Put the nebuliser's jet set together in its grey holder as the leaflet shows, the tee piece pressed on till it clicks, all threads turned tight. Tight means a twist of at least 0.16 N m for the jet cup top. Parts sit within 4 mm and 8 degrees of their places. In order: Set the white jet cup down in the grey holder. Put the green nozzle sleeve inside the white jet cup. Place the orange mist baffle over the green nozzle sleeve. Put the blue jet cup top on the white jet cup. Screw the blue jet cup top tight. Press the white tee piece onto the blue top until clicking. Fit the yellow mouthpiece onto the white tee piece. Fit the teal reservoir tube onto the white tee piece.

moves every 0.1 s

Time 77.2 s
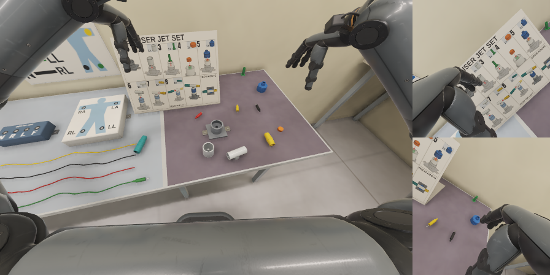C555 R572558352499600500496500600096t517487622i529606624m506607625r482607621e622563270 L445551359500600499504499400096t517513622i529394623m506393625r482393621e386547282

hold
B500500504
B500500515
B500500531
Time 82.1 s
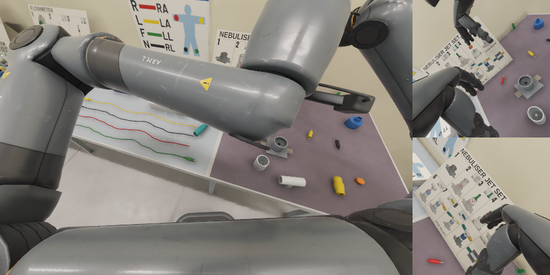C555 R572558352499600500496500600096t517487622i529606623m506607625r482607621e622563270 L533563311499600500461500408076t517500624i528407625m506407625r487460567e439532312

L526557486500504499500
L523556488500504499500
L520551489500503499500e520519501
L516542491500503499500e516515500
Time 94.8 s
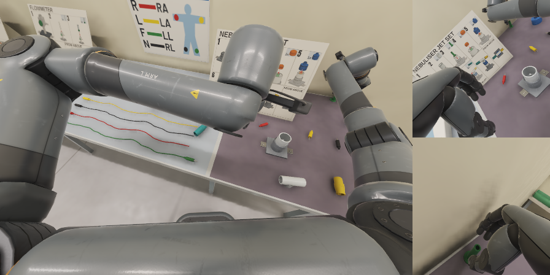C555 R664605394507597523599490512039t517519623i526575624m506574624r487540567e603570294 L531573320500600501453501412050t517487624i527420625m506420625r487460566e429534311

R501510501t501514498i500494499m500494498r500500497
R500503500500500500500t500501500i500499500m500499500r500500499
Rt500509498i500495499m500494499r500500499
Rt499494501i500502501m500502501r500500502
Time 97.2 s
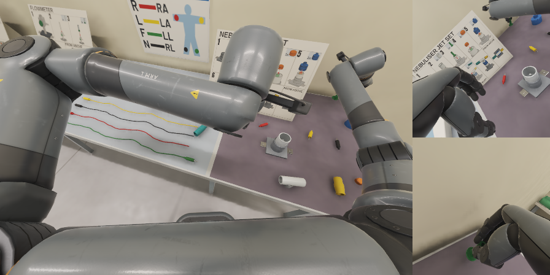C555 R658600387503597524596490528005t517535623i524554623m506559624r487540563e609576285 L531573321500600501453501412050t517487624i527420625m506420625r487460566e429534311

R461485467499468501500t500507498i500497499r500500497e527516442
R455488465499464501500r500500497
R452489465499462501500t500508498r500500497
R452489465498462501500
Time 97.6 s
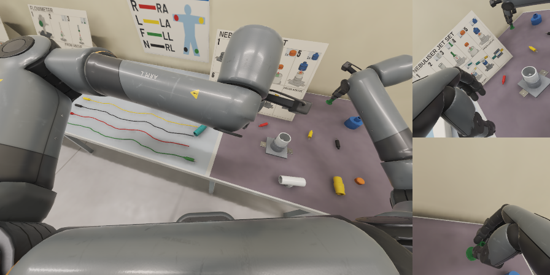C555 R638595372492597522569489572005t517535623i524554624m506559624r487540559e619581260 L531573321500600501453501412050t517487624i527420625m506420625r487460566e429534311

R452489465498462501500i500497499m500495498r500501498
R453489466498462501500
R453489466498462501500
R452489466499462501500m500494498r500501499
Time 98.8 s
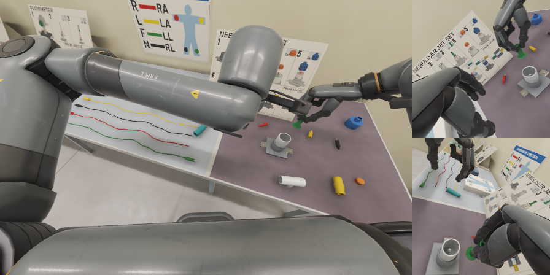C555 R578581327483598491423492564005t517535623i524554623m506559625r487542557e622581242 L531573321500600501453501412050t517487624i527420625m506420625r487460566e429534311

R469502478499476501500
R479510486499484501500
R490515493499492501500
R496514497500497501500
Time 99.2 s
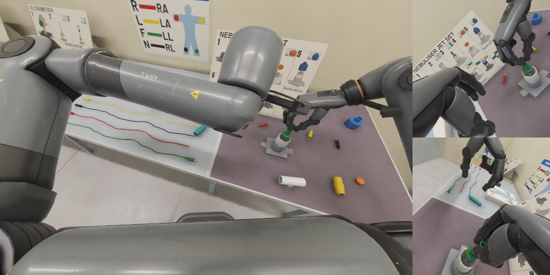C555 R571585322485598487413493548005t517535623i524554623m506559625r487542557e621582243 L531573321500600501453501412050t517487624i527420625m506420625r487460566e429534311

hold
hold
hold
R500501498504500498500
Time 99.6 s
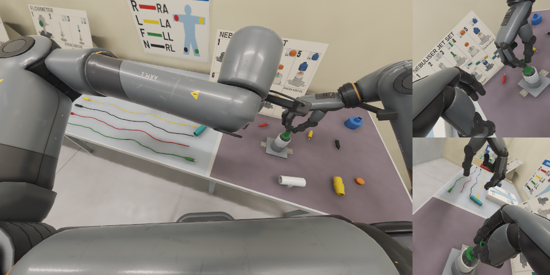C555 R570587321484598488412492547005t517535623i524554623m506559625r487542557e621583243 L531573321500600501453501412050t517487624i527420625m506420625r487460566e429534311

R500502496508500496500
R500502495508500496500
R500503496507500497500
hold
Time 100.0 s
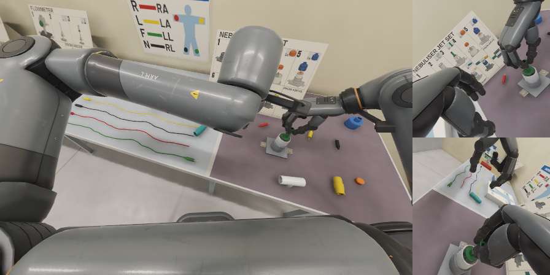C555 R571588320490599499412491546005t517535623i524554623m506559625r487542557e620585238 L531573321500600501453501412050t517487624i527420625m506420625r487460566e429534311

hold
hold
R500501500502500499500
R500503500
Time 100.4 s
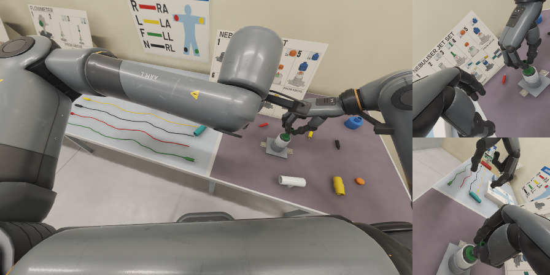C555 R571589320490600501412491546005t517535623i524554623m506559625r487542557e619586237 L531573321500600501453501412050t517487624i527420625m506420625r487460566e429534311

R499509499502500500500t499507498i500498500m500494497r500501500
R499515500
R500518500
R500517500
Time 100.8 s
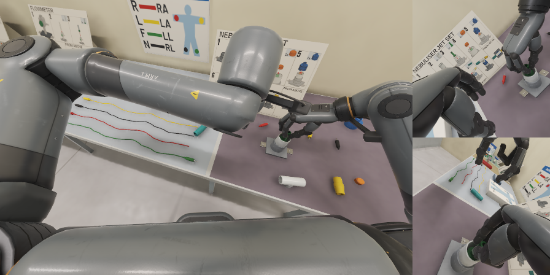C555 R570595320490599502412490546004t517535623i524553624m506559624r486543557e618588234 L531573321500600501453501412050t517487624i527420625m506420625r487460566e429534311

R500511499i500497499
Rt499506498i500499499
Rt499504499m500495498
Rt499501500i500502501m500497499
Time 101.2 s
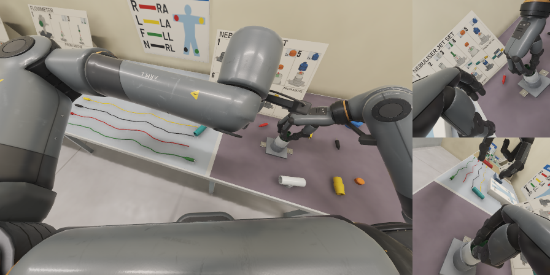C555 R570597320490599502412490546004t516535623i524551623m506559624r486543557e617589233 L531573321500600501453501412050t517487624i527420625m506420625r487460566e429534311

Rr500499502
hold
Rt500503499r500499502
R500498500
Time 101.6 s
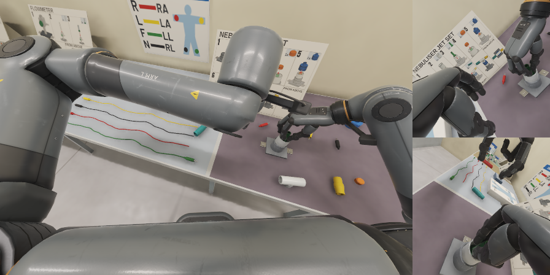C555 R570597320490599502412490546006t516534623i524553624m506559624r487542559e617589233 L531573321500600501453501412050t517487624i527420625m506420625r487460566e429534311

R500493500
R500489500
R500487500
R499486500
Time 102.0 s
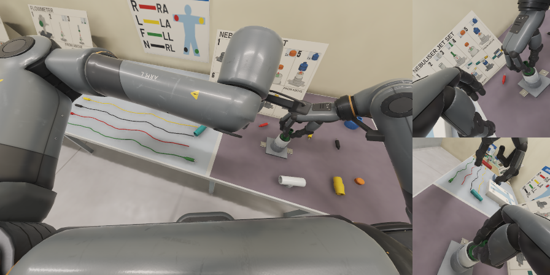C555 R571592320490599502412490546006t516534623i524553624m506559624r487542559e618588234 L531573321500600501453501412050t517487624i527420625m506420625r487460566e429534311

R500486500
R500489500
R500494500
hold
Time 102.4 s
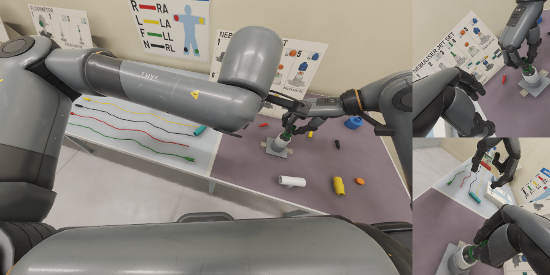C555 R570588320490599502412490546006t516534623i524553624m506559624r487542559e619586236 L531573321500600501453501412050t517487624i527420625m506420625r487460566e429534311

hold
R499505500498500501500
R498510500497500501500
hold
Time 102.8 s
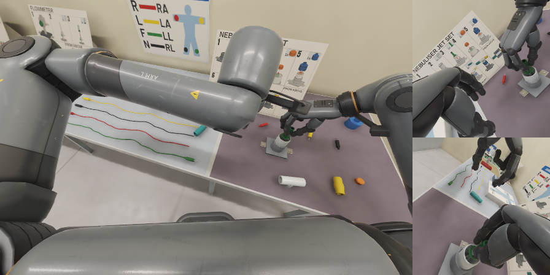C555 R570591320489599499412491546006t516534623i524553624m506559624r487542559e619587236 L531573321500600501453501412050t517487624i527420625m506420625r487460566e429534311

R500502499499500500500
R500500499
hold
R500501500
R500506500
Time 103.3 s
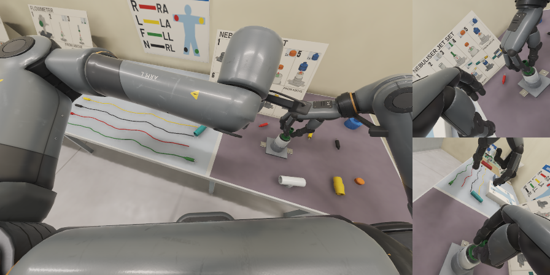C555 R570591320489599499412491546006t516534623i524553624m506559624r487542559e619587236 L531573321500600501453501412050t517487624i527420625m506420625r487460566e429534311

R500511500
R500512500
R500511500
R500507500
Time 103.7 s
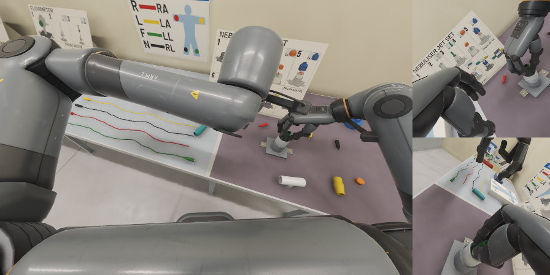C555 R570596320489599499412491546006t516534623i524553624m506559624r487542559e618588234 L531573321500600501453501412050t517487624i527420625m506420625r487460566e429534311

hold
Rr500500501
Rt500504499m500496498
Rr500500499
Rt500501500m500499500r500500499
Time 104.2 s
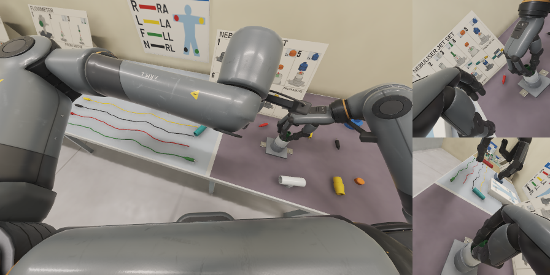C555 R570596320489599499412491546005t517534623i524553624m506559624r487542560e618588234 L531573321500600501453501412050t517487624i527420625m506420625r487460566e429534311

Rt500499500m500501500
Rt500498500i500502500m500502500
Rt500497500i500503500m500502500
Rt500497500i500504500m500502500
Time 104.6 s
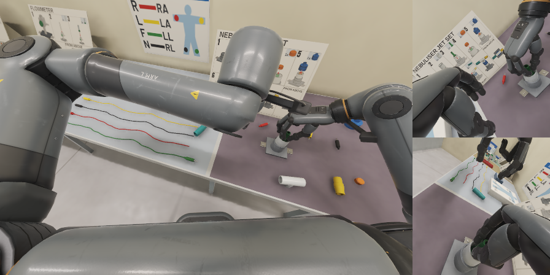C555 R570596320489599499412491546008t517533623i524554624m506561624r487542559e618588234 L531573321500600501453501412050t517487624i527420625m506420625r487460566e429534311

Rt500493500i501508500m500505500r500500501
Rt500491501i501510501r500499504
Rt500491501r500499505
Rt499492500i500505500r500499505
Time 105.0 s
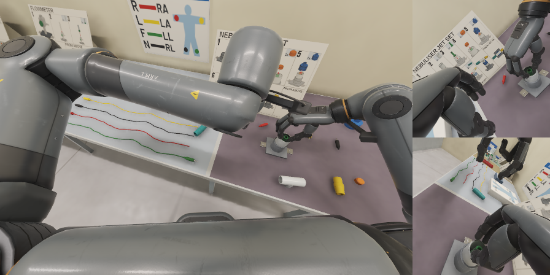C555 R570596320489599499412491546022t517527623i525564625m506566624r487541562e618588234 L531573321500600501453501412050t517487624i527420625m506420625r487460566e429534311

Rt499494500r500499504
Ri500501500
Rt500504500
Rr500500501
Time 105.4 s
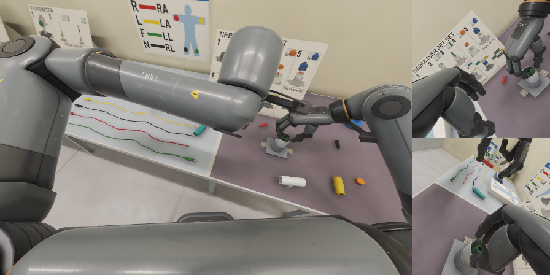C555 R570596320489599499412491546028t516522623i525566625m506566625r487540566e618588234 L531573321500600501453501412050t517487624i527420625m506420625r487460566e429534311

Rt500505500
R500498500t500498500i500504500m500505500
R501489499500499500500t500491500i501510500m500510500
R503481498500498500500t500486500i501515500m500515500
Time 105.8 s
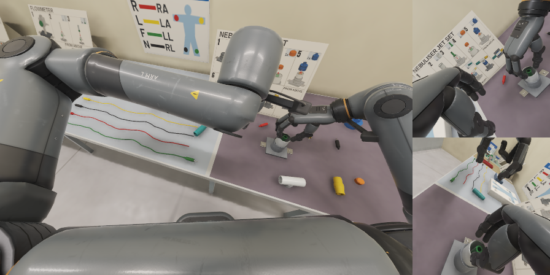C555 R570594320489599499412491546032t516523623i526571625m506571625r487540567e618588235 L531573321500600501453501412050t517487624i527420625m506420625r487460566e429534311

R511484494500494500500t500487500i501513500m500512500
R521492489500490499500
R533503483500485499500m500503500
R542512478500480498500e504491486
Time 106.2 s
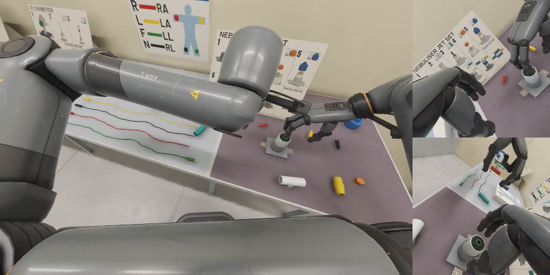C555 R579591315491600498406492533056t516510623i527583625m506583625r487540567e619587234 L531573321500600501453501412050t517487624i527420625m506420625r487460566e429534311

R548517475500476498500e512472479
R552518473500474498500e517457477
R554518472500474498500e516451479
R553518472501474498500e513449485
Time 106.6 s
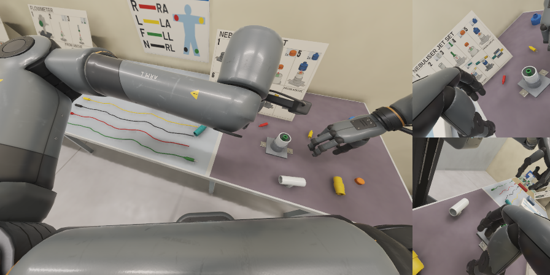C555 R598597306494600497400494502057t516510623i527583625m506583625r487540567e624572225 L531573321500600501453501412050t517487624i527420625m506420625r487460566e429534311

R553518472501474498500e509451488
R552518472501474498500e506456494
R548516474501476498500e504467499
R541514478501480498500e502476500
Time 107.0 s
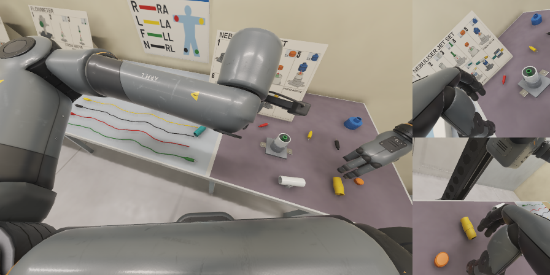C555 R622606293497600499408496461057t516510623i527583625m506583625r487540567e627555222 L531574321500600501453501412050t517487624i527420625m506420625r487460566e429534311

R530510484501485498500e501485501 Le501501500
R521507489500490498500
R511504493499495499500
R503501498500498499500
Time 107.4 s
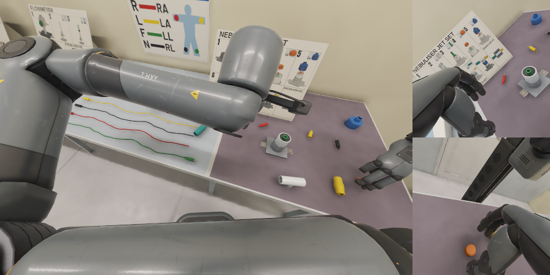C555 R632609288498600499415498447057t516510623i527583625m506583625r487540567e627551222 L531573321500600501453501412050t517487624i527420625m506420625r487460566e429534311

hold
R500500500
R500501500t500504500i500497500m500497500
R501510499t500506500i500495500m500495500
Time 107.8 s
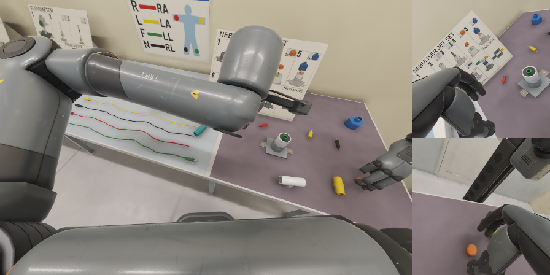C555 R632609288499600499415499447056t516510623i527583625m506583625r487540567e627551222 L531573321500600501453501412050t517487624i527420625m506420625r487460566e429534311

R501519498m500495500
R501518499i500499500m500499500
R500512500t501507500i500497500m500497500r500500498
R499506500t501500500i500499500m500499500r500501500
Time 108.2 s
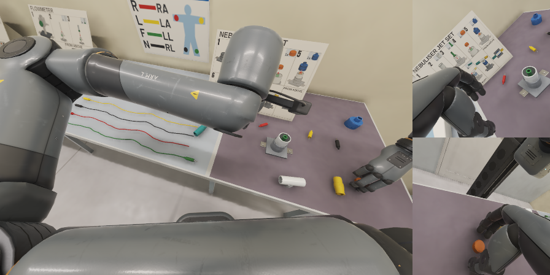C555 R633616288499600499415499447047t516516623i526579625m506579625r487540567e627552223 L531573321500600501453501412050t517487624i527420625m506420625r487460566e429534311

R499504499t500504500i500497500m500497500r500500499
Rt500501500i500500499m500499500r500500501
Rt500501500i500501500m500501500
Rt500503500i500497500m500497500
R500503499t500505500i500496500m500495500
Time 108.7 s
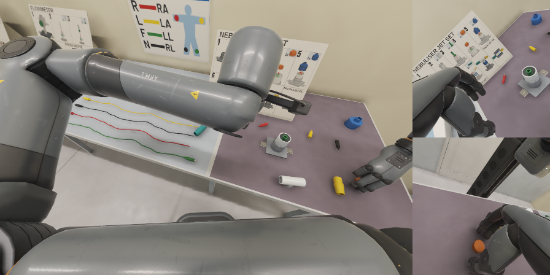C555 R633616288500600500415500447044t517516623i526577625m506576624r487540567e627552223 L531573321500600501453501412050t517487624i527420625m506420625r487460566e429534311

R500502499499500501500i500495500
Ri500495500m500495500
Rt500505500i500496500m500495500
Rt500505500i500495500m500495500
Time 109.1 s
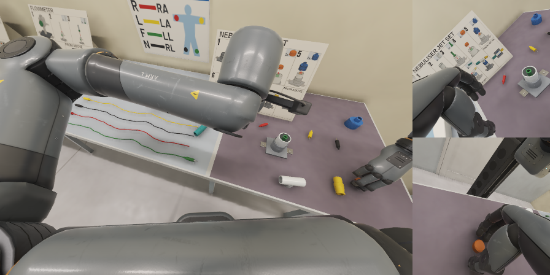C555 R633616288500600500416500446037t517517624i526571625m506570624r487540567e627552223 L531573321500600501453501412050t517487624i527420625m506420625r487460566e429534311

Ri500496500m500495500
Rt500506500i500496500m500495500 L500500500
Rt500506500i500495500m500495500
Rt500507500m500495500
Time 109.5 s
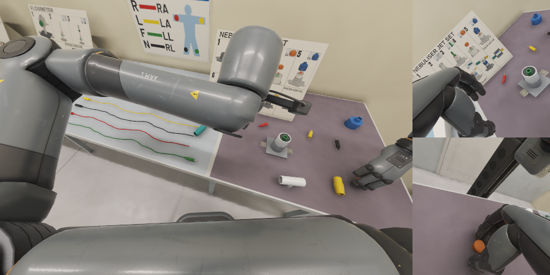C555 R633616288500600500416500446029t517519624i525565625m506563624r487540567e627552223 L531573321500600501453501412050t517487624i527420625m506420625r487460566e429534311

Rt500508500i500495500m500495500
Rt500508499i500495500m500495500
Rt500509499i500495500m500495500
Rt500508499i500495500m500495500
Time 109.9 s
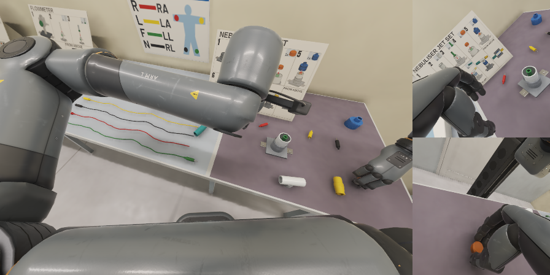C555 R633616288500600500416500446018t516523624i525559625m506557625r487540567e627552223 L531573321500600501453501412050t517487624i527420625m506420625r487460566e429534311

Rt501504500i500495500m500495500
R499500499t501505499i500499499m500499499
R498491500t501506499r500500498e500495498
R495479502r500500497e500494498
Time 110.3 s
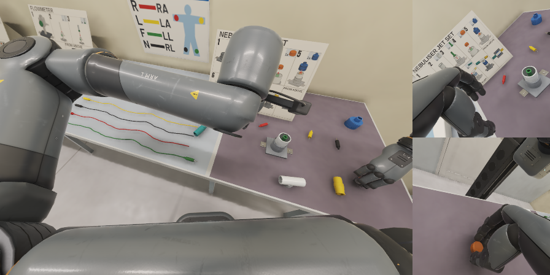C555 R632613288499600499415499447017t517525624i525559624m506557625r487540566e627552222 L531573321500600501453501412050t517487624i527420625m506420625r487460566e428534311

R482473509500502501500i500498499e501495500
R468474517500504501500t500504499m500498499r500500498e501496505
R456477524500505501500e503494510
R449478529500506501500e503491516
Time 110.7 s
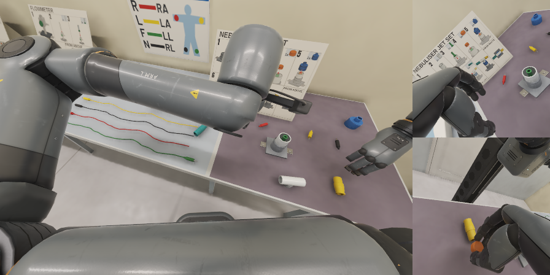C555 R617602296498600499413498451017t517525624i525560624m506557624r487540563e628549224 L531573321500600501453501412050t517487624i527420625m506420625r487460566e429534311

R445479529500507502500r500501499e503489520
R444479530501507502500e502484521
R444479530501507502500e501482524
R445479530501507502500e499476528
